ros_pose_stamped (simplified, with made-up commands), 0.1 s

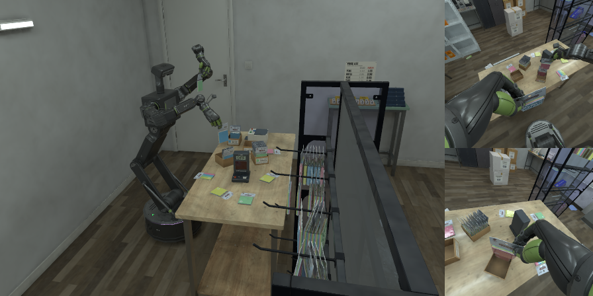R 597 -186 288, 19 30 -93, 82 -58 -2, 0, tips 15 41 124, 23 52 125, 6 53 125, -10 41 57, -22 41 52. L 315 150 552, -13 -47 -87, -99 0 15, 0, tips 15 -39 124, 24 -51 126, 6 -51 124, -10 -43 56, -22 -42 51. Base. Camera 1527 -2157 1091, -38 83 -40, 91 40 -4
right_pose: {position: {x: 0.5969, y: -0.1864, z: 0.2878}, orientation: {x: -0.873, y: -0.451, z: -0.159, w: 0.092}}
right_gripper: {position: 0.0000}
right_thumb: {thumb_x: 0.0147, thumb_y: 0.0406, thumb_z: 0.1239}
right_index: {index_x: 0.0234, index_y: 0.0520, index_z: 0.1254}
right_middle: {middle_x: 0.0059, middle_y: 0.0530, middle_z: 0.1249}
right_ring: {ring_x: -0.0096, ring_y: 0.0411, ring_z: 0.0572}
right_little: {little_x: -0.0216, little_y: 0.0408, little_z: 0.0517}
left_pose: {position: {x: 0.3151, y: 0.1502, z: 0.5521}, orientation: {x: 0.698, y: -0.670, z: 0.120, w: 0.221}}
left_gripper: {position: 0.0000}
left_thumb: {thumb_x: 0.0148, thumb_y: -0.0387, thumb_z: 0.1241}
left_index: {index_x: 0.0236, index_y: -0.0506, index_z: 0.1256}
left_middle: {middle_x: 0.0059, middle_y: -0.0507, middle_z: 0.1241}
left_ring: {ring_x: -0.0100, ring_y: -0.0433, ring_z: 0.0556}
left_little: {little_x: -0.0220, little_y: -0.0422, little_z: 0.0508}
base: {forward: 0.0000, left: 0.0000, turn_left: 0.000}

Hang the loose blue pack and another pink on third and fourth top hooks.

right_pose: {position: {x: 0.5718, y: -0.1807, z: 0.3415}, orientation: {x: -0.861, y: -0.466, z: -0.157, w: 0.128}}
right_gripper: {position: 0.0002}
right_thumb: {thumb_x: 0.0160, thumb_y: 0.0512, thumb_z: 0.1203}
right_index: {index_x: 0.0220, index_y: 0.0461, index_z: 0.1232}
right_middle: {middle_x: 0.0056, middle_y: 0.0493, middle_z: 0.1230}
right_ring: {ring_x: -0.0101, ring_y: 0.0416, ring_z: 0.0567}
right_little: {little_x: -0.0216, little_y: 0.0417, little_z: 0.0508}
left_pose: {position: {x: 0.3150, y: 0.1499, z: 0.5523}, orientation: {x: 0.698, y: -0.670, z: 0.120, w: 0.221}}
left_thumb: {thumb_x: 0.0165, thumb_y: -0.0490, thumb_z: 0.1204}
left_index: {index_x: 0.0218, index_y: -0.0449, index_z: 0.1233}
left_middle: {middle_x: 0.0059, middle_y: -0.0469, middle_z: 0.1222}
left_ring: {ring_x: -0.0101, ring_y: -0.0435, ring_z: 0.0555}
left_little: {little_x: -0.0215, little_y: -0.0417, little_z: 0.0511}
base: {forward: 0.0001, left: -0.0001, turn_left: 0.000}
